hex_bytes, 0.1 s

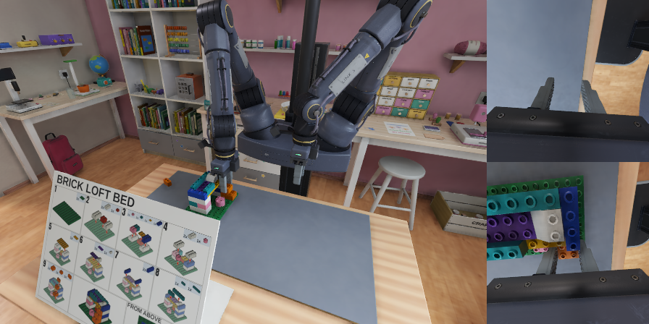R -61 499 671, 0 100 0, 41 0 91, 30. L 174 427 627, 0 100 0, 40 0 92, 42. Base. Camera 557, 0 51 86, 100 0 0

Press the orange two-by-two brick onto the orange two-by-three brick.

80380C815800800800FD08008008008008008009DA800800800
